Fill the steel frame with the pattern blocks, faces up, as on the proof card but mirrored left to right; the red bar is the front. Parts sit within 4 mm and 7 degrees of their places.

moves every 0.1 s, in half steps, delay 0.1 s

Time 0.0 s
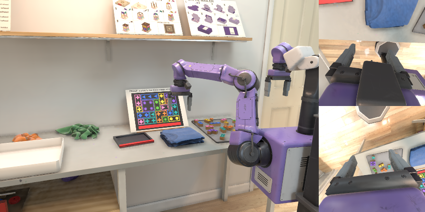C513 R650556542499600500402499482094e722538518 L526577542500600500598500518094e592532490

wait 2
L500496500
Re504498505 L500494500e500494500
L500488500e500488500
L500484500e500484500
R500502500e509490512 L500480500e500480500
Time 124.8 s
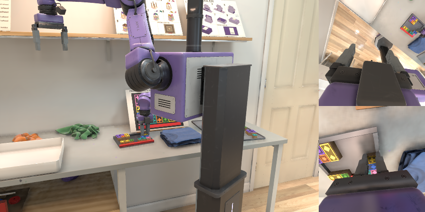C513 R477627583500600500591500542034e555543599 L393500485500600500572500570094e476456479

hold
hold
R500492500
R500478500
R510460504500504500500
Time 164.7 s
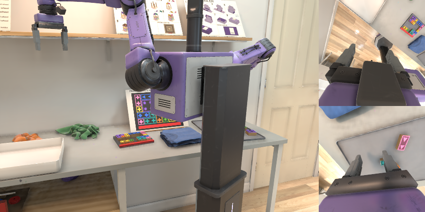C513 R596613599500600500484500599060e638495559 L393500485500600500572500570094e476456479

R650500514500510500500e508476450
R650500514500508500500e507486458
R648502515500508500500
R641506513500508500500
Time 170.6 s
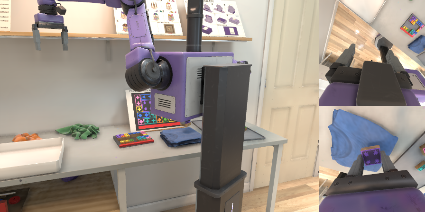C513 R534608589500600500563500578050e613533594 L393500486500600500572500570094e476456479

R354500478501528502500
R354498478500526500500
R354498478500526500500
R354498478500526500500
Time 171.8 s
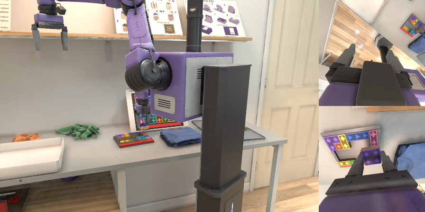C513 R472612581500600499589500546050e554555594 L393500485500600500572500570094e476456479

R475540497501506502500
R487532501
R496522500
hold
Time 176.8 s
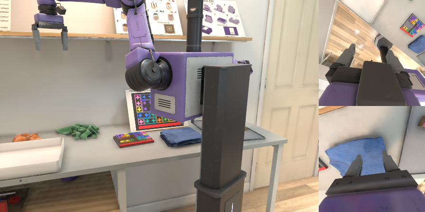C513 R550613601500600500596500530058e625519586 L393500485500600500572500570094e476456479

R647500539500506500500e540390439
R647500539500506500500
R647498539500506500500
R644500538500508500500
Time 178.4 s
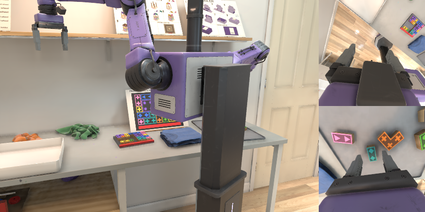C513 R605622614500600500598500521058e633500571 L393500485500600500572500570094e476456479

hold
R501504497500500500476
R501508497
R501520497
R501530497
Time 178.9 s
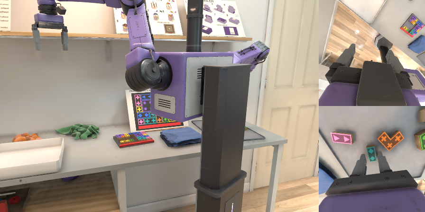C513 R605622614500600500598500521034e633501572 L393500485500600500572500570094e476456479

R499532498
R500528500
hold
hold
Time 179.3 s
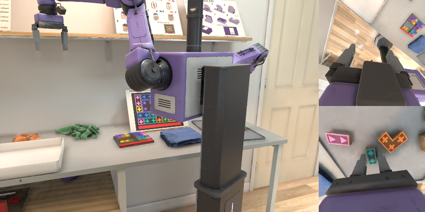C513 R605627614500600500598500521034e633504574 L393500486500600500572500570094e476456479

hold
hold
R500500500500500500493
hold
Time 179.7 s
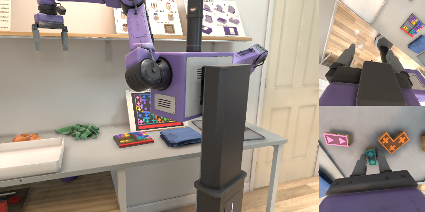C513 R605628614500600500598500521030e633504574 L393500485500600500572500570094e476456479

R500500500500500500493
hold
R500496500
R500482500500500500493
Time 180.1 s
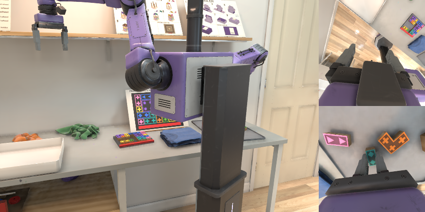C513 R605628614500600500598500521025e633504574 L393500485500600500572500570094e476456479

R497464499
R488440496500500500504e503460475
R472424490e502452471
R444418479498498501500e500452472
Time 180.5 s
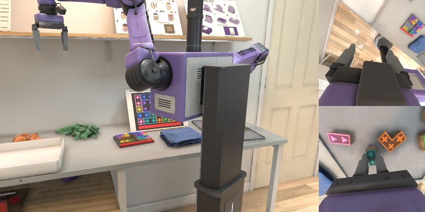C513 R605622614500600500598500521024e634499571 L393500486500600500572500570094e476456479

R417422470498496501500e498464479
R390438462e496484495
R373456458500494500500e493504514
R364474455500494500500e488526535
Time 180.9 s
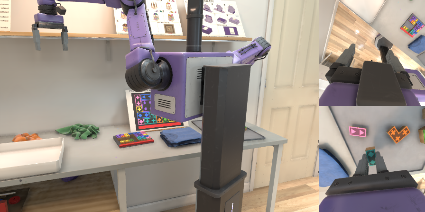C513 R592610610500600500598500522024e633495569 L393500485500600500572500570094e476456479

R361486454500494500500e488544546
R360494452501494502500e480562558
R360498452501494502500
R360500452501494502500
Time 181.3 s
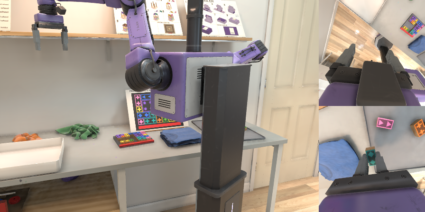C513 R571608603501600500597500525024e631503577 L393500485500600500572500570094e476456479

R360500452
R359500453500494500500
R359498453
R359498453501494502500
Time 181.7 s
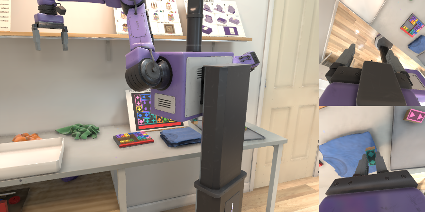C513 R552608597500600500596500528024e626516585 L393500485500600500572500570094e476456479

R359498453501494502500e403636547
R360500452501494502500e388630538
R360500452500494500500
R360500452
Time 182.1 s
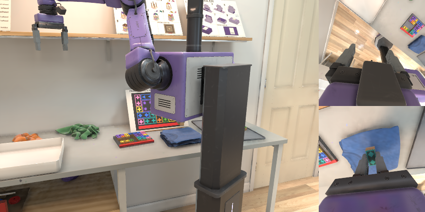C513 R527608589500600500595500531024e607542595 L393500485500600500572500570094e476456479

R360498452500494500500
R360498452501494502500
R360498450501494502500
R360498450501494502500e353538492
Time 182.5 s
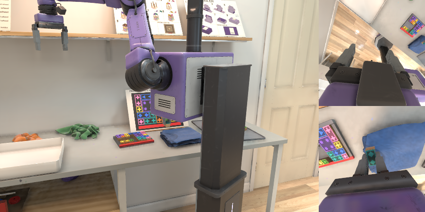C513 R505608582500600500594500534024e585553598 L393500486500600500572500570094e476456479

R360498452501494502500e353530483
R360498452501494502500e356522473
R360500452501494502500
R360500452501494502500
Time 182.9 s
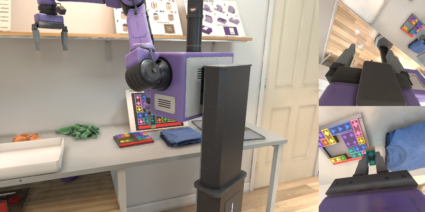C513 R483608575501600500593499537024e562557595 L393500485500600500572500570094e476456479

R361500454
R366506456499494503500
R375512457
R390526462499494503500
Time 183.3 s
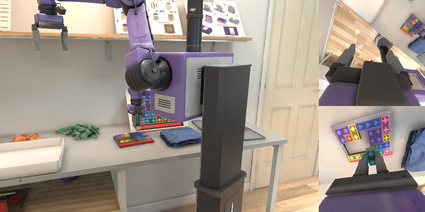C513 R462608568501600500592499540024e541556587 L393500485500600500572500570094e476456479

R406536469
R428546477501496502500
R448548484
R468546491
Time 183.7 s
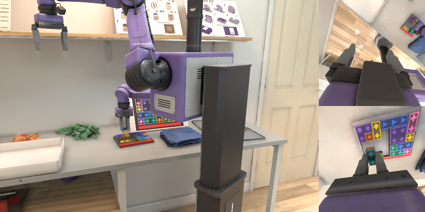C513 R447613563501600500591499542024e529555577 L393500485500600500572500570094e476456479

R483540496
R493530498
R498518501
hold
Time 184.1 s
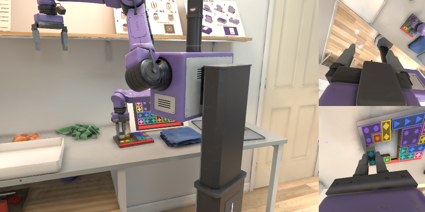C513 R444619562500600500591500542024e527557574 L393500485500600500572500570094e476456479

R501504502
hold
hold
hold
hold
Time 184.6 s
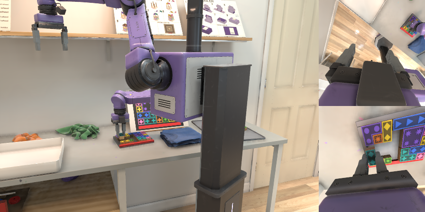C513 R444620563500600500591500542024e527557574 L393500485500600500572500570094e476456479

hold
R500504500
R499508503500502500500
R499514503
R501518502
R500524500
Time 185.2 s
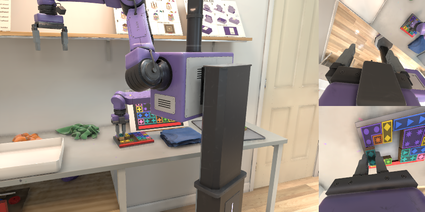C513 R444622563500600500591500541024e527558573 L393500485500600500572500570094e476456479

R501528497
R499528498
R497522499
R497516499
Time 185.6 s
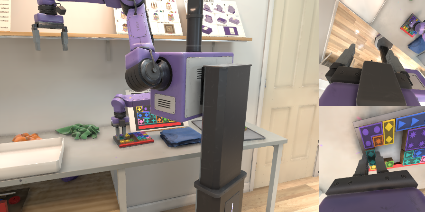C513 R444626563500600500591500541024e527559572 L393500485500600500572500570094e476456479

hold
hold
R500502500
hold
hold
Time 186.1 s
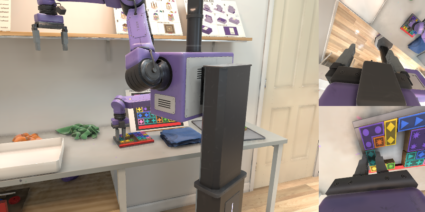C513 R444627563500600500591500541024e526559571 L393500485500600500572500570094e476456479

hold
R500500500500500500510
hold
hold
hold
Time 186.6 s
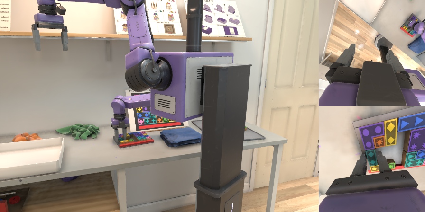C513 R444627563500600500591500541034e526559571 L393500485500600500572500570094e476456479

R500498500
R500484500e503500501
R503468501
R521452509500496500500
R542442518500490500500
R572442534500482500500
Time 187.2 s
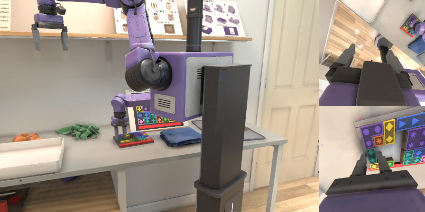C513 R445623563500600500591500542034e529559575 L393500485500600500572500570094e476456479

R598446545500476500500
R620456558499474498500
R634468561499472498500
R639482563499470498500e633490574
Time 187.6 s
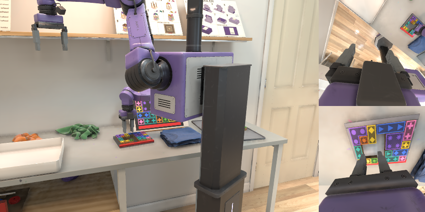C513 R459614570499600500585501552034e544557588 L393500485500600500572500570094e476456479

R641490562499470498500e638490561
R642496564499470498500
R642498564499470498500
R642500564499470498500
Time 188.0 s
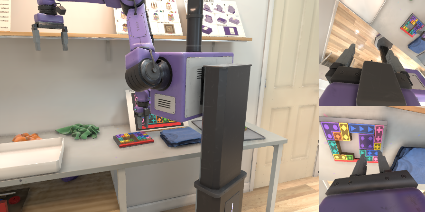C513 R481613579499600500576501565034e566555597 L393500485500600500572500570094e476456479

R642500564499470498500
R642500564499472498500
R640500565499472498500e639450499
R640500565499472498500e636444489
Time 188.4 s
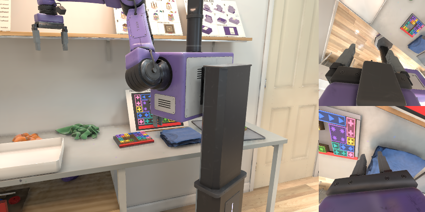C513 R503613589499600500565501576034e589548599 L393500485500600500572500570094e476456479

R640500565499470498500e630436481
R640500565501470497500
R640500565501470497500
R639500563499472498500
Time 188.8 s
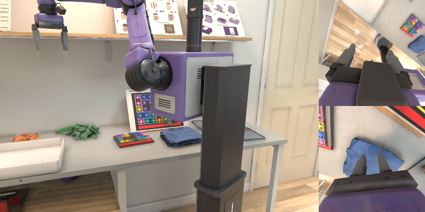C513 R524613599500600500552500586034e609538596 L393500485500600500572500570094e476456479

R639500563500472500500
R640500565500472500500
R640498565500472500500
R640498565500472500500
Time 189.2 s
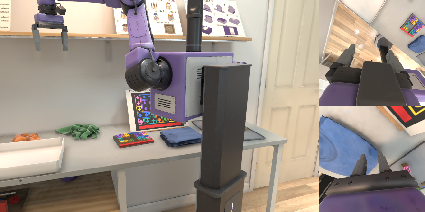C513 R546613608500600500538500593034e622523588 L393500485500600500572500570094e476456479

R637500564500472500500
R632504562500472500500e537436457
R624508558500472500500
R611518551499474498500
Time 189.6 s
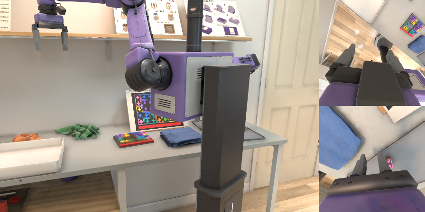C513 R567613618499600500523500597034e629513581 L393500485500600500572500570094e476456479

R593524545502478499500
R572532534502482499500
R553534524502488499500
R534534515500492500500
